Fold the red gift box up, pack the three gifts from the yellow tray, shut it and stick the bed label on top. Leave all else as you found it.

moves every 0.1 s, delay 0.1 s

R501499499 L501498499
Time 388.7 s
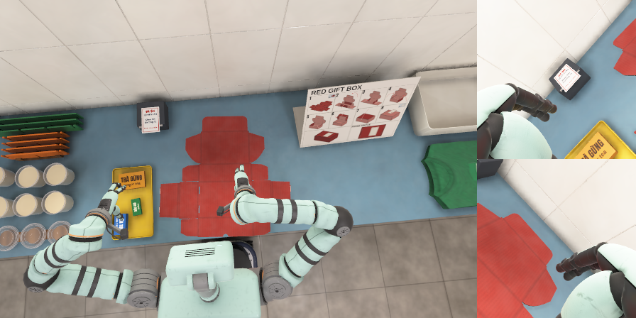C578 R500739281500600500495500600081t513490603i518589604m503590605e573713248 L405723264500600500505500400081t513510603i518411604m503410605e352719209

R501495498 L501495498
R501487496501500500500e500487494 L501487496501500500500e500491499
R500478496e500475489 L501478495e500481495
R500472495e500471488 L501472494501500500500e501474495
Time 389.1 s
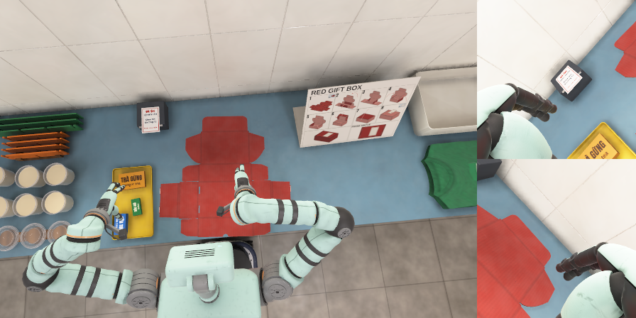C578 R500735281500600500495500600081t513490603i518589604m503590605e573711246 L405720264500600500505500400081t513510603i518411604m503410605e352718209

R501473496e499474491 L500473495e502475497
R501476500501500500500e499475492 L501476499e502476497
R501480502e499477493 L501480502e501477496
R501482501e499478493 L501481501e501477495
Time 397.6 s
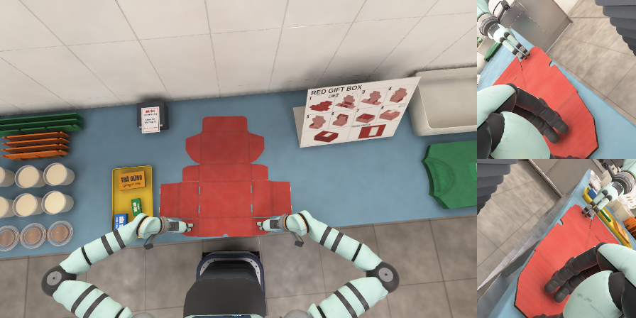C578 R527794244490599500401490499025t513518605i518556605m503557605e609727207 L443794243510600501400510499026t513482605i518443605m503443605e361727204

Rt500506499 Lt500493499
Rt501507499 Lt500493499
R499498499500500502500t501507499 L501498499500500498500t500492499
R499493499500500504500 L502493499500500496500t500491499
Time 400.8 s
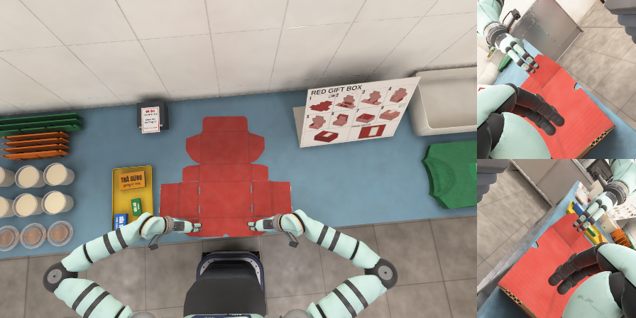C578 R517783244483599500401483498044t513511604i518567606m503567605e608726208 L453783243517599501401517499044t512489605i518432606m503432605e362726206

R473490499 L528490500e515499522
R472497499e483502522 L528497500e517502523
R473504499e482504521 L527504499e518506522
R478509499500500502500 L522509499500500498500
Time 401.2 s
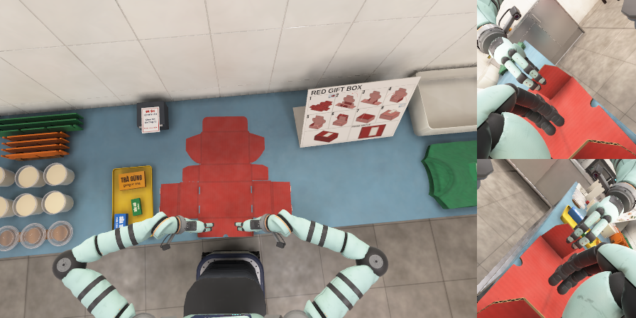C578 R505780244483599500401483498044t513510604i518567606m503567605e602726217 L465780243517599501401517499045t513490605i518432606m503432605e368725215

R484513498500500503500 L517513499500500497500
R490515498500500504500t499501500 L510516499500500496500
R496516499500500505500 L504516499501500495500t501498499
R500514499500501505500 L500514499501500495500
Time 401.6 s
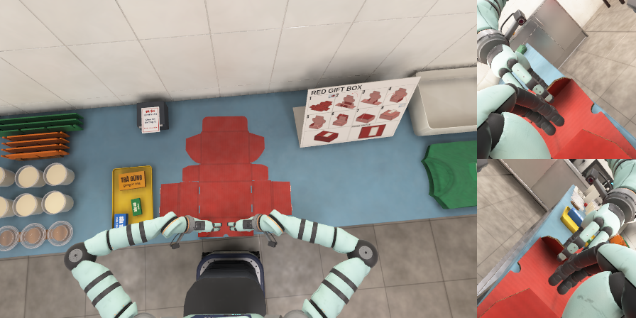C578 R498786243478598499402478498044t513511604i518567606m503567605e597731222 L471787243521598500402521499044t513489605i518432606m503432605e373730220

R502510499500501503500 L498510499
R502506499501500502500t500500501 L498506498500500498500t500501500
hold
R503490499500500499500 L497490499500500501500t500502501
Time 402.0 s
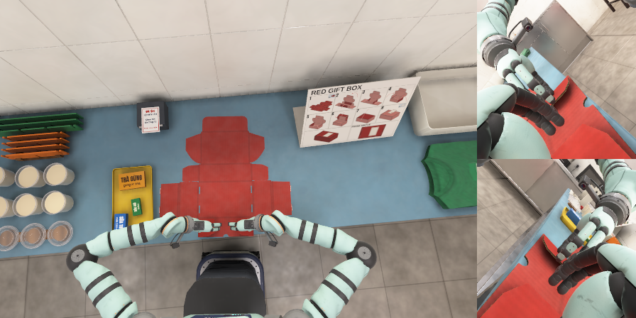C578 R499791244474597500403474498043t512512605i518567606m503567605e598736220 L471791243526597500403526499042t513487604i518432606m503432605e372735219

R508473499500500497500 L492472499500500503500t500502501
R514461501500500496500t500506500i500494500m500494500 L486461500500500504500t500494501i500506500m500506500
R519457504500500495500t500511499i500490500m500489500 L481458504500500505500t500489500i500511500m500511500
R521465513500500495500t501511498i500493499m500497499 L479465513500500505500t500489498i500507499m500503499
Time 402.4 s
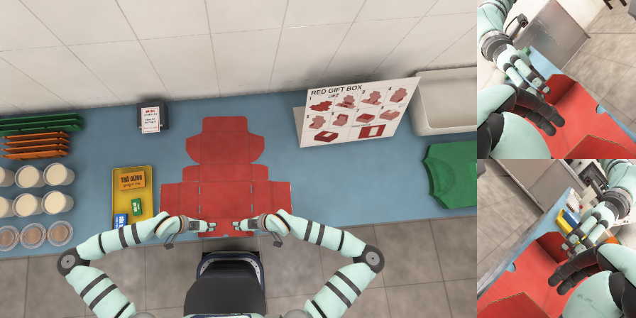C578 R504779244479598500402479499038t512514605i518564606m503565605e601729218 L466779244521598501402521499038t513486605i518435606m503435605e369728217

R520479526500500496500t503526492i499483496m500491498 L479479526500500504500t502475493i499516496m500508498
R518490537t500502500i500497500m500497500 L480491537t500498500i500503500m500503500
R517497544499500499500t501509497i500493498m500495499 L481498543499500501500t500494499i500506499m500504500
R517501546500500499500t499490503i501505502m500500501 L481500545500500501500t501485494i500513496m500508498
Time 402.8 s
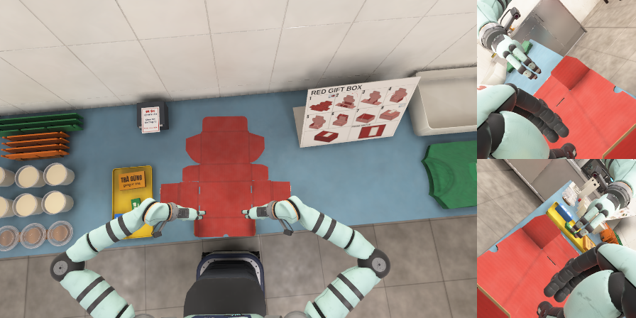C578 R513771257483599500401483499012t514530602i517552604m503556605e602723217 L457771257517599500401517499013t514471602i517447604m503443605e368723215

R518501546501500498500 L481501546501500502500t499506502i500497501m500500501
R518501546 L481501545t499510503
R517502546 L481502545
R516508543501500498500 L482508543501499502500
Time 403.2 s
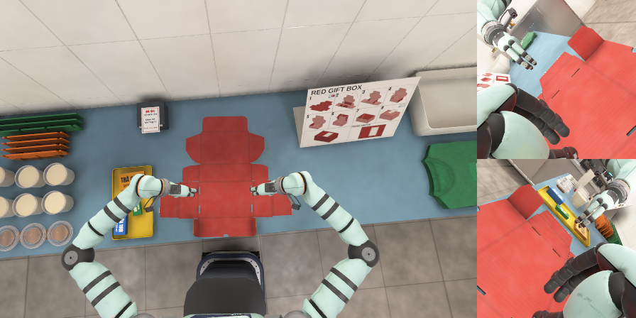C578 R521772279484599499401484498021t513523604i518556606m503557605e596726223 L448772278515599500401515499017t513474604i518446605m503444605e374726221

R515517539501500497500 L484517538501499503500
R514526535501501497500 L485526534501499503500
R512534530501501496500 L486534530501500504500
R509529521 L490529521
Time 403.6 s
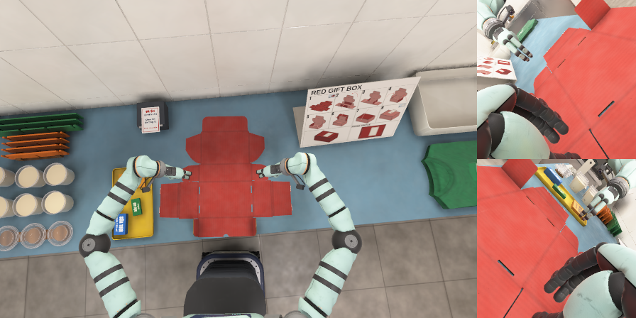C578 R527781296487599499401487498022t513522604i518556606m503557605e586730232 L441781295513599500401513499022t513478605i517444605m503443606e383730229

R504514509 L496513509
hold
L500498497
hold
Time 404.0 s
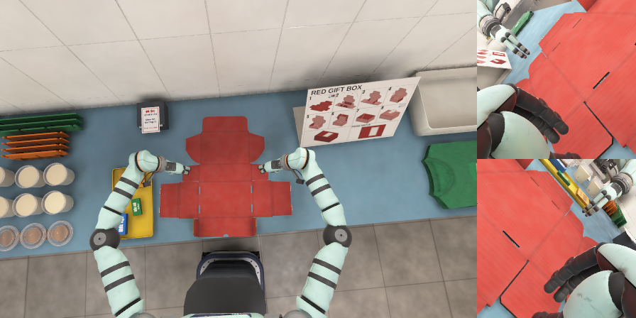C578 R529787300489599500401489498022t513522604i518556606m503557605e580734235 L439787299511599500401511499022t513478605i517444605m503443606e389734233

hold
hold
R500499499 L500499499
L500499499
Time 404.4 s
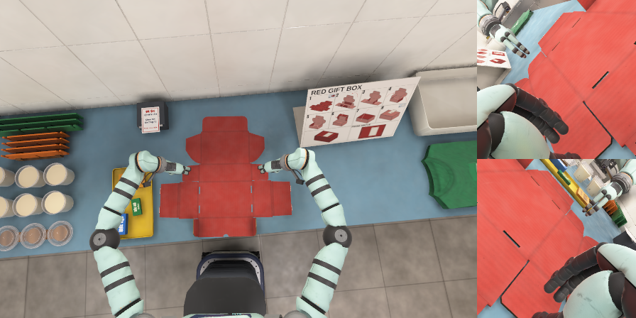C578 R529787300489599500401489499022t513522604i518556606m503557605e580734235 L439787299511599500401511499022t513478605i517444605m503443606e389734233

hold
hold
R501509498 L500508497
R502518498 L501518497
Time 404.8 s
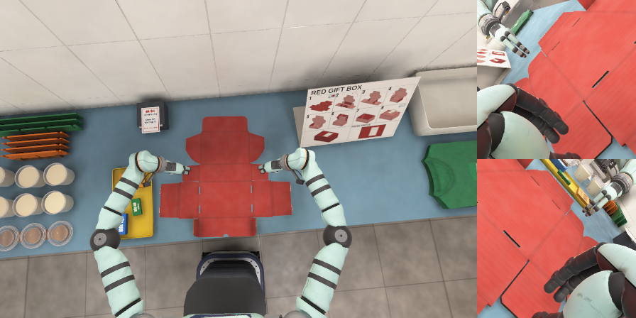C578 R529788300489599500401489499022t513522604i518556606m503557605e580734235 L439788299511599500401511499022t513478605i517444605m503443606e390734233

R500516498 L502516498
R498510498 L503509498
R495503498 L505503498
R492500498 L508500498
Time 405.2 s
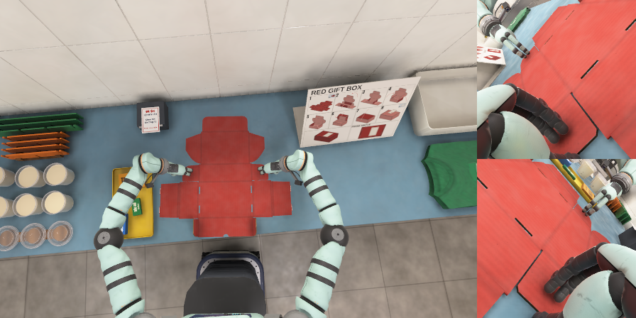C578 R529794300489599500401489499022t513522604i518556606m503557605e578738235 L440794299511599500401511499022t513478605i517444605m503443606e391738233

R491500499 L509500499
R492500499 L508500499
R495500499500500500500
Rt500504500 L503501499t500496499
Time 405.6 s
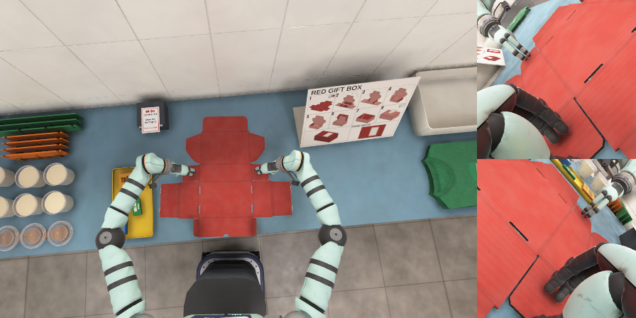C578 R526794300490599500401490499026t513518605i518556606m503557605e577738236 L443794298510599500401510499025t512481605i517444605m503443606e392738233

Rt500505500 Lt501495499
R499500499t500506500 L501500499t501494499
R499496499500500502500t500506499 L501496499500500498500t501493499
R499491498500500504500t500507499 L502491499500500496500t501492499
